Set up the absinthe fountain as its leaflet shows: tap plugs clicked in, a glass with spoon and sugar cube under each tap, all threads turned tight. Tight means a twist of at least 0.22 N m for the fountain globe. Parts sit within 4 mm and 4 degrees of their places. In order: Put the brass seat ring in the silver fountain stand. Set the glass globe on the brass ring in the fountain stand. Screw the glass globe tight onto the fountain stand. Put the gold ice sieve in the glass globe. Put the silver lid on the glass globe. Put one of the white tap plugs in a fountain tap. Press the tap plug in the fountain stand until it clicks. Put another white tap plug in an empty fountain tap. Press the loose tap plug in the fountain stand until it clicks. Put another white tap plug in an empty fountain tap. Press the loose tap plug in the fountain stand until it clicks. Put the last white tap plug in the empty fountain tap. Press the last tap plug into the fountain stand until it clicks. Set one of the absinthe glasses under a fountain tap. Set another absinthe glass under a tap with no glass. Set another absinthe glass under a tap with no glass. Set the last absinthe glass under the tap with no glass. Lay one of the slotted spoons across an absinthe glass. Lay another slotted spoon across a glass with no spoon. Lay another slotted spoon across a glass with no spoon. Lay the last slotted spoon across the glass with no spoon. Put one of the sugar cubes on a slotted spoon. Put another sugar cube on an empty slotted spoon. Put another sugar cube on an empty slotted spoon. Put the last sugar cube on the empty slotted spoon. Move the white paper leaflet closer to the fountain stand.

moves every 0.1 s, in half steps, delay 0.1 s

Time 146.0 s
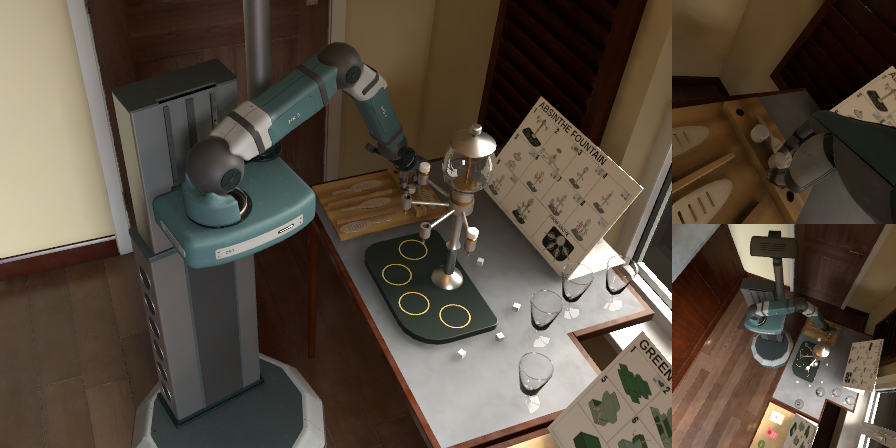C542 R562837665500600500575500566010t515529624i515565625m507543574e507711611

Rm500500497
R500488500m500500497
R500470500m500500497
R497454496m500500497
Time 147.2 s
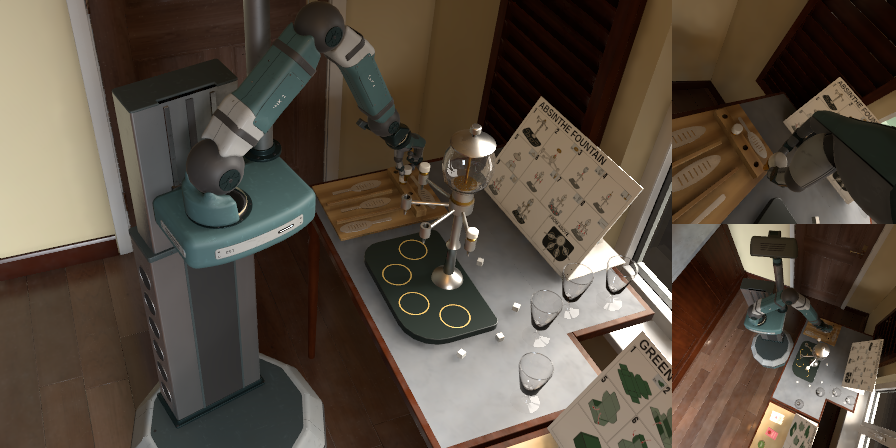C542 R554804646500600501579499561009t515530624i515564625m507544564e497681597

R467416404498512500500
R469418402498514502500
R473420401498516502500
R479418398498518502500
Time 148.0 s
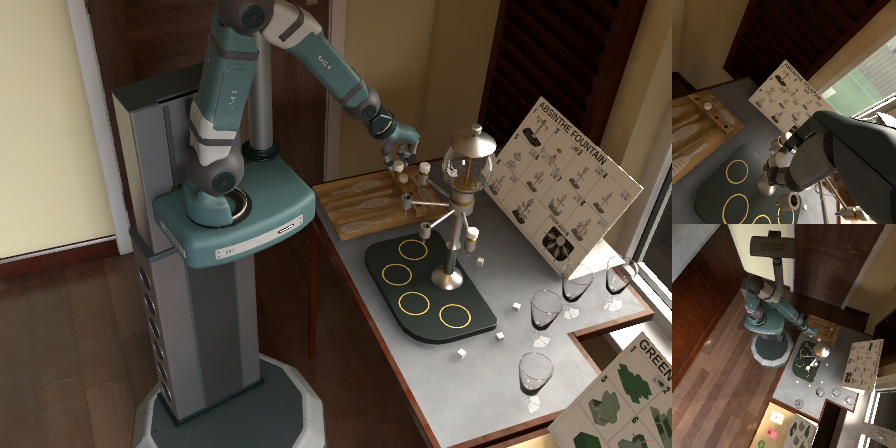C542 R544769604501600501592499539010t515530624i515564625m507544563e464654565

R513460401498524502500
R520476408498524502500
R527490413498524500500
R535504414498522500500
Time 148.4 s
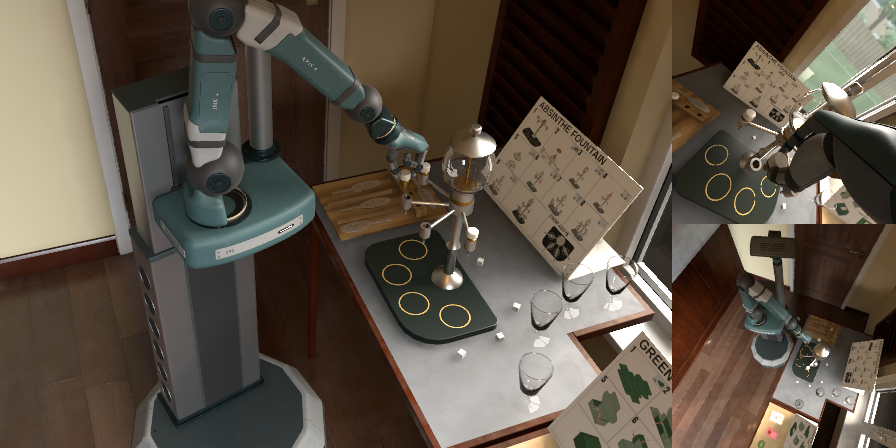C542 R547762584500600501598500522010t515530624i515564625m507544563e453653559

R544518416498522500500
R544526427498520500500
R539526439498514500500
R526520458498510498500
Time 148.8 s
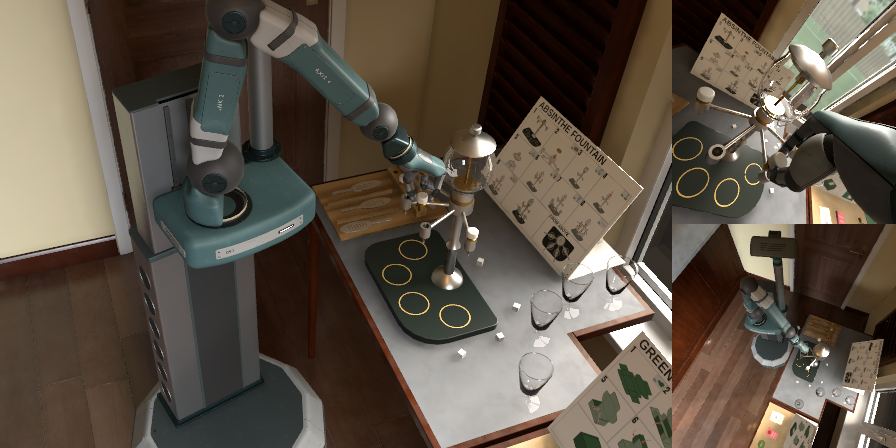C542 R555766569499600500600501507010t515530624i515564625m507544563e460653558

R513510478
hold
hold
hold
hold
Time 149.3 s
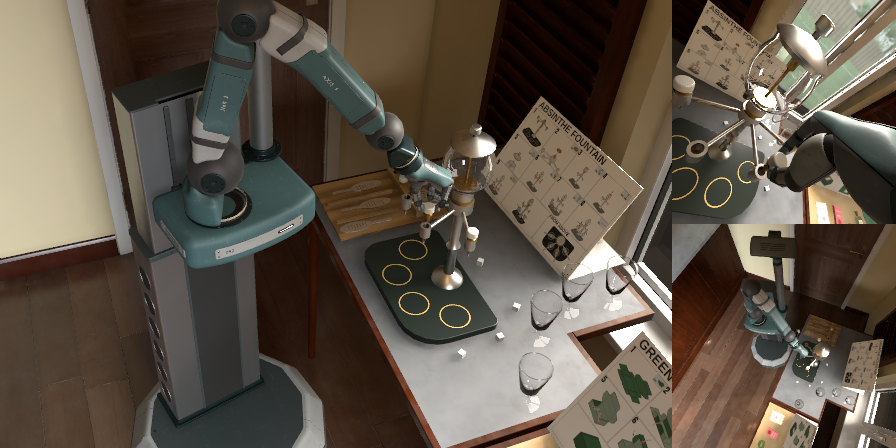C542 R558768566500600500600500504010t515530624i515564625m507544563e465654558

R498508498500502500500
R496516499502504500500
R498522500
R500522500
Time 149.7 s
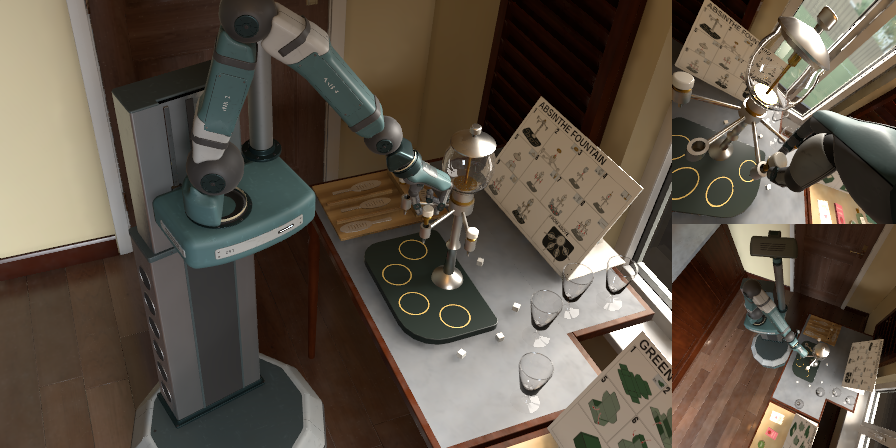C542 R557770565500600501600500503010t515530624i515564625m507544563e466654558

R500520500
R500516500
R500512500500500500500
R500508500
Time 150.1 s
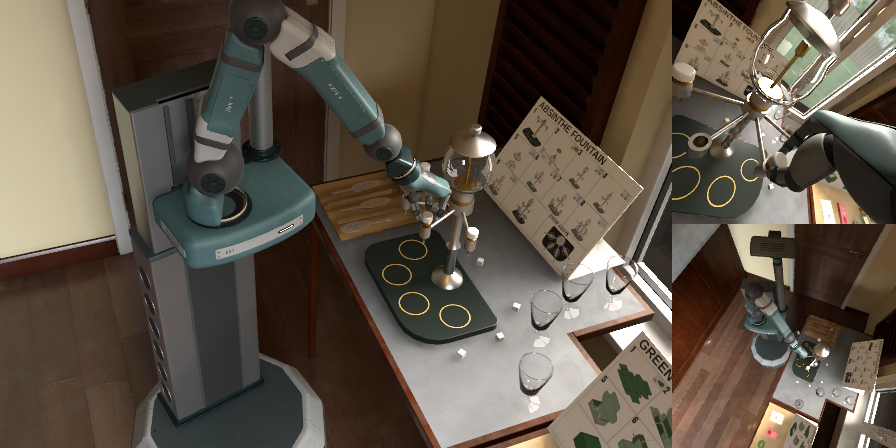C542 R558774565500600501600500503010t515530624i515564625m507544563e470655558

R498504500
hold
R500500500t499512497m500501499
hold
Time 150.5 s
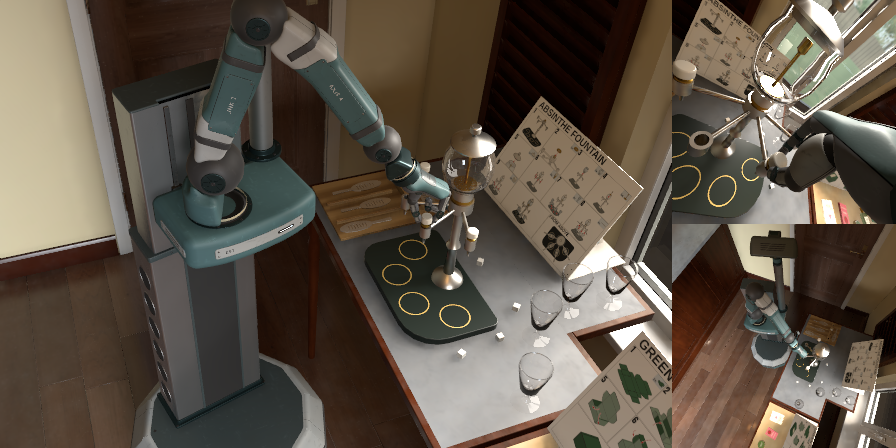C542 R557775565500600501600500503010t515530624i515564625m507544563e471656558

Rt500509498i502491498
Rt501503499i501497499m500499501
Rt501499500i500501500
Rt501497500i499503500
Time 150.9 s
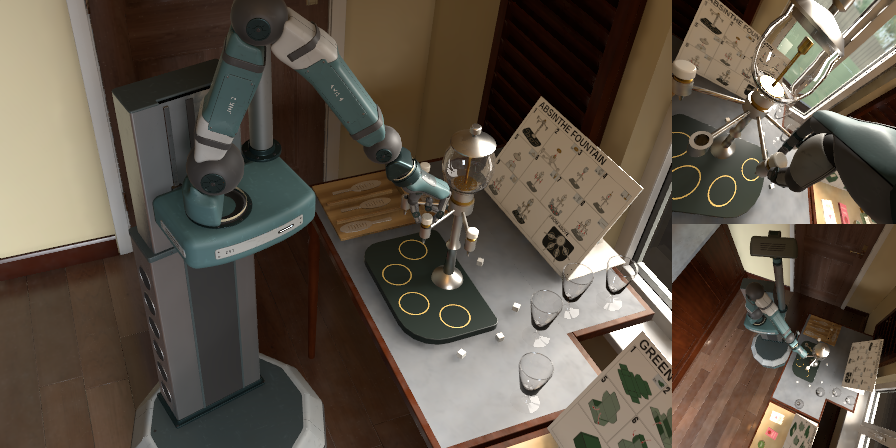C542 R557775565500600501600500503011t515529624i516565625m507545563e471656558

Rt501495500i500505500
Rt501493500i500507500m500499505
Rt500495500i500504500m500499507
Ri500502500m499499507
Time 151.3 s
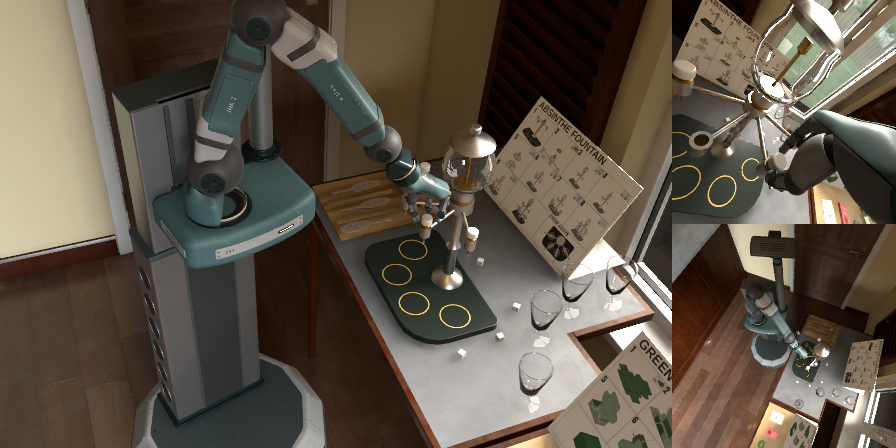C542 R557775565500600501600500503019t516523624i515571625m507543566e471656558

Rm499500506
R500494500
R498486500
R496480499m500501501
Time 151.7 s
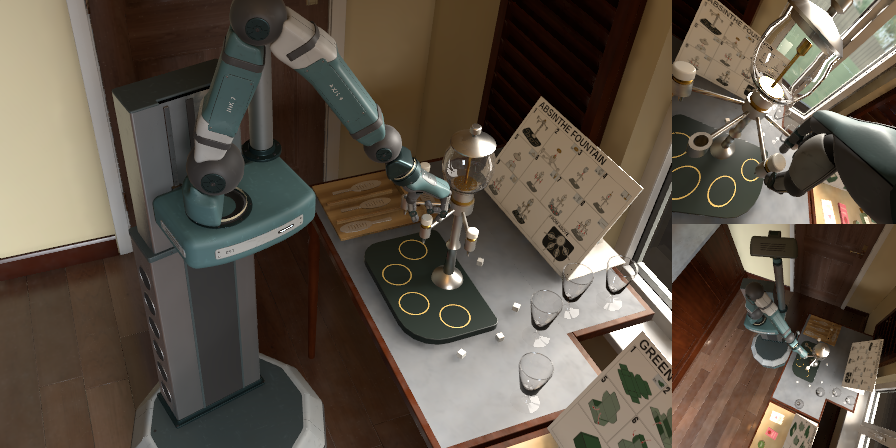C542 R558774565500600501600500503021t515522624i515572625m506543573e471656558

R492480499
R486484500
R480490499m500500501
R478496499
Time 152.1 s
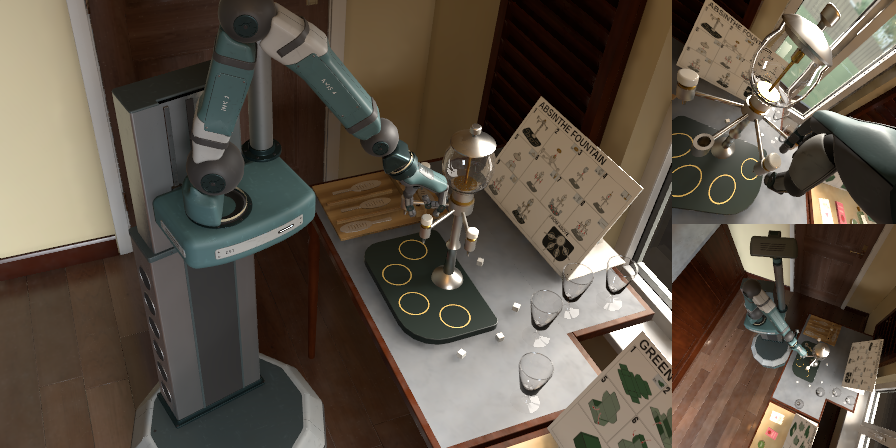C542 R555770565500600501600500503021t515522624i515572625m506544574e466654558

R480502499
R488508500
R496512499
R498516500
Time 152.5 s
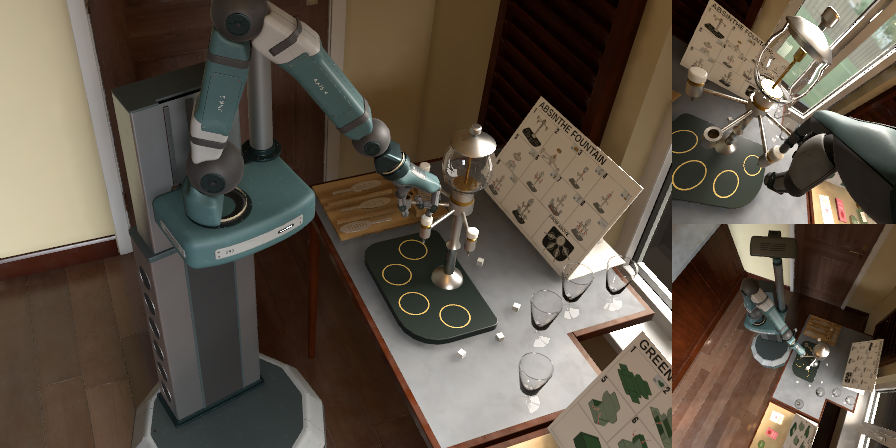C542 R552771565500600501600499503021t515522624i515572625m506543574e463654558

R498522500
R498528498i500501501
R496534499
R496534499i500503502
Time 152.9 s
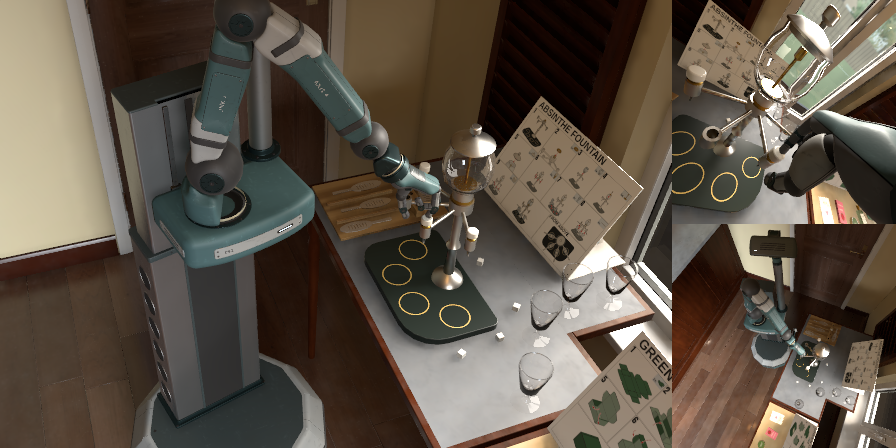C542 R552772565503600501600497503020t515522624i515569624m506543574e464654558

R494534499
Ri499505502
hold
R494530499t500498500i499509502
R494514499i500510503
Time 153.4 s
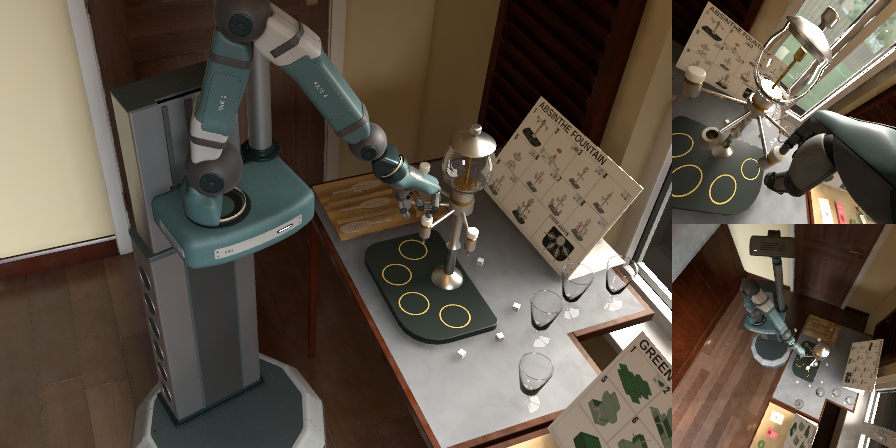C542 R552772565505600501600495502020t515521624i515569624m506543574e465654558

R496496499i500510503
R498476500i500509502
R501460504i500505500
R496460513500496502500i500497499
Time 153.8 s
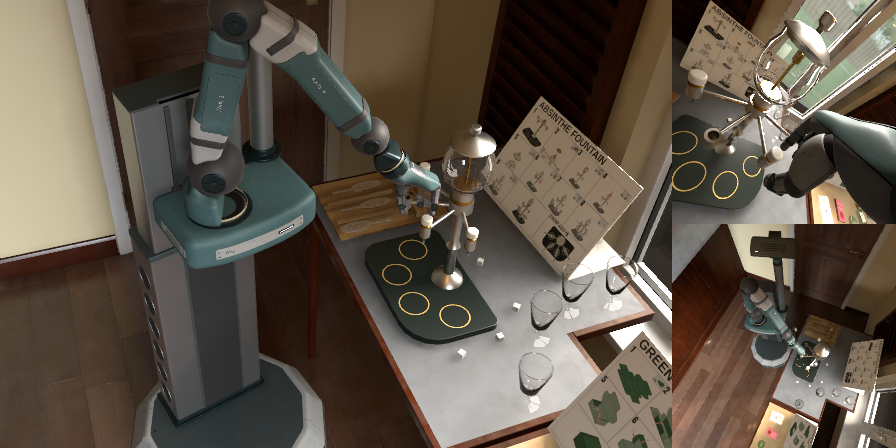C542 R552769566501600501600499503027t515520624i515579627m506543574e461654558

R491472522500494502500i500495499
R490484538500490502500
R486494555500484500500
R479508574500478500500
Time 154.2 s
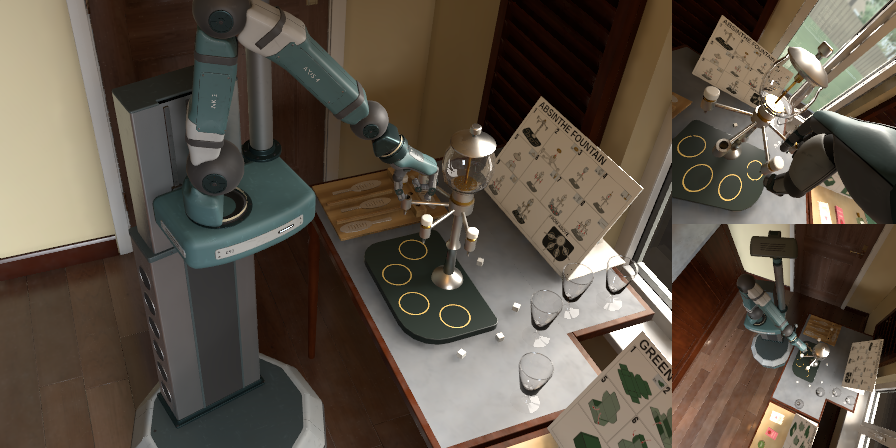C542 R549763572500600501600500509025t515519624i515575626m506543574e455653558

R475522591500474500500
R477538605500470500500
R479550614500470500500
R483560618502470502500
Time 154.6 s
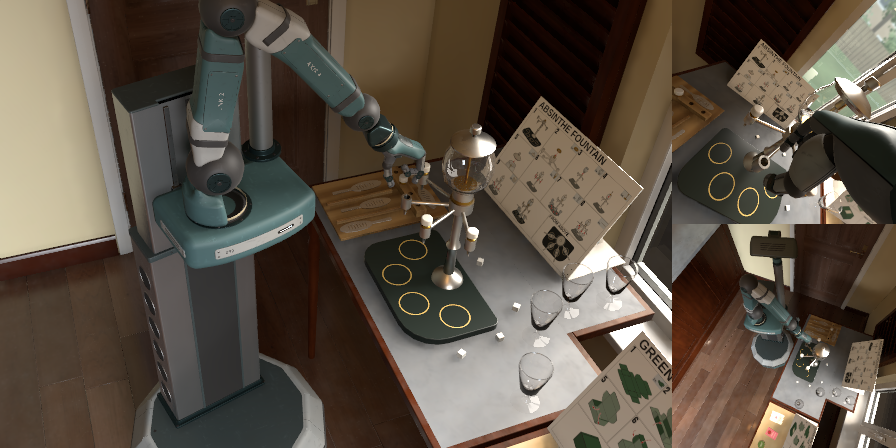C542 R545769591500600500596500529025t515519624i515575626m506543574e458653560

R489566617502472500500
R495570614502474500500
R499572613502476500500
R505572611502478500500
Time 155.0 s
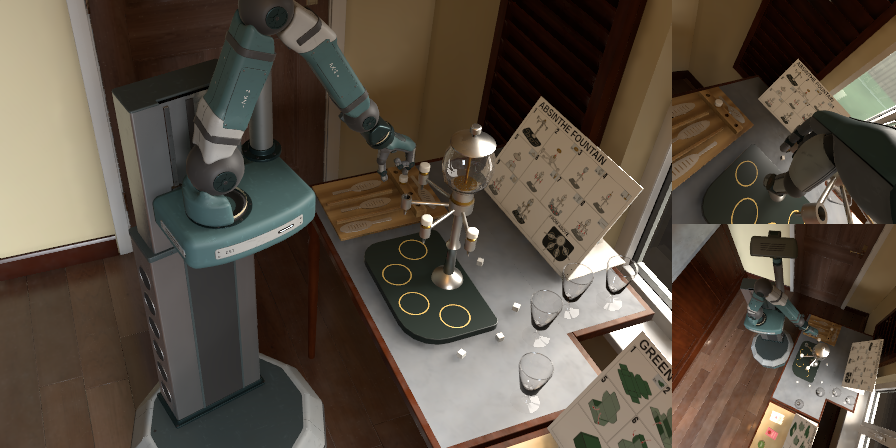C542 R543783614500600500588500548025t515519624i515575626m506543574e473658571

R511574610502480500500
R516574607502482500500
R520574606502484498500
R522572606502486498500
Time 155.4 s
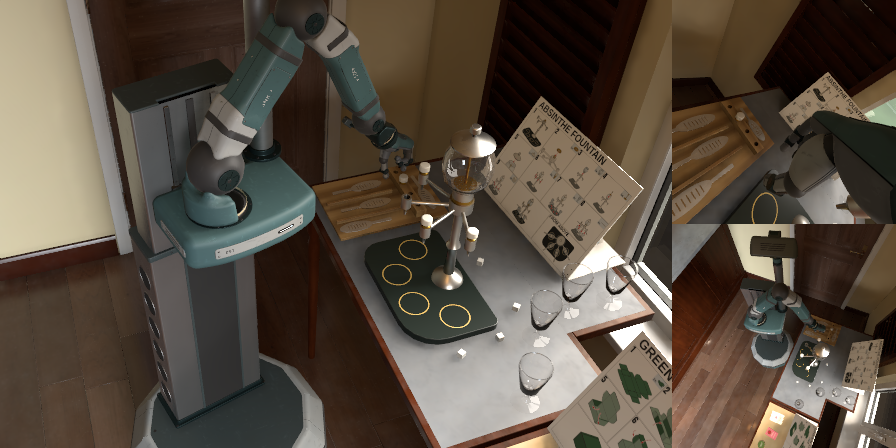C542 R546799637499600500580501560025t515519624i515575626m506543574e488669587

R524572604502488500500
R527572601502488500500
R529570599502488498500
R528564593502490498500
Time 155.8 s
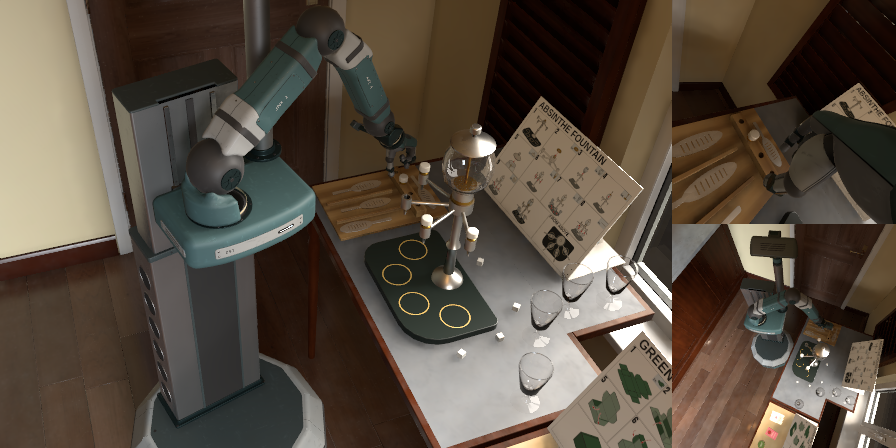C542 R552815659499600499574501568025t515519624i515575626m506543574e497686603

R526556581502494498500
R522544563502496498500
R515532546502496498500
R508518525
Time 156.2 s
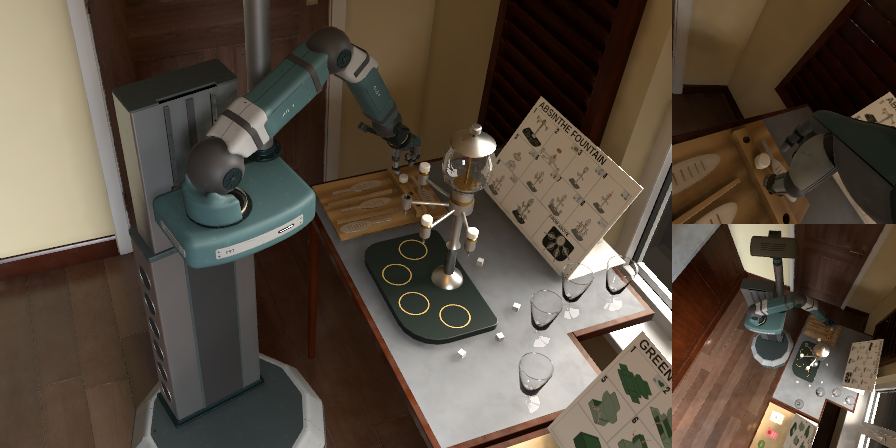C542 R557826675499600499570501571025t515519624i515575626m506543574e501702612

hold
hold
R500500500
hold
R500508502
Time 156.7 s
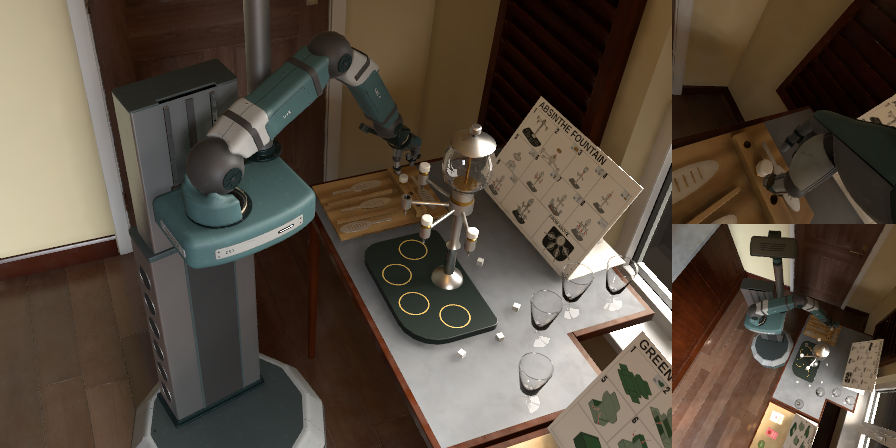C542 R558827677500600500570500572025t515519624i515575626m506543574e502706614

R500516500
R500524500
R500528500
R500526500
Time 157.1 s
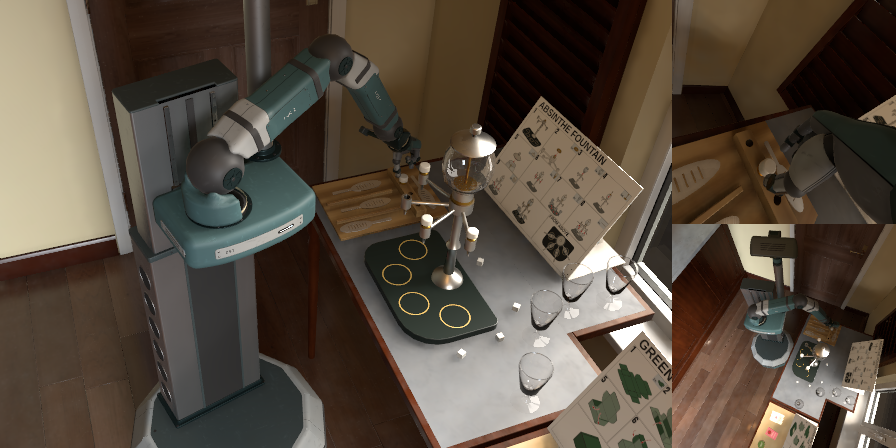C542 R558831677500600500570500572025t515519624i515575626m506543574e503708615

R500520500
R500514500
R500512500
R500508500
